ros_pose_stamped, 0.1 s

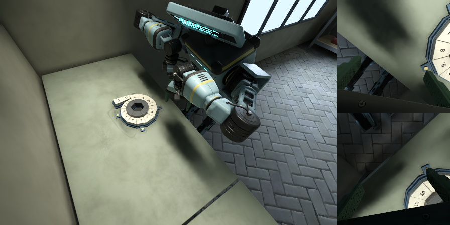R 322 -47 151, 1 1 -100, 38 93 1, 110. L 371 149 152, 0 0 -100, 61 -79 0, 110. Base. Camera 696 607 768, -33 -54 -78, -90 43 8
right_pose: {position: {x: 0.3221, y: -0.0471, z: 0.1507}, orientation: {x: 0.193, y: 0.981, z: 0.005, w: 0.003}}
right_gripper: {position: 0.1100}
left_pose: {position: {x: 0.3707, y: 0.1488, z: 0.1524}, orientation: {x: 0.947, y: 0.320, z: 0.001, w: 0.002}}
left_gripper: {position: 0.1100}
base: {forward: 0.0000, left: 0.0000, turn_left: 0.000}

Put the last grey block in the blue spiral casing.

finished: true
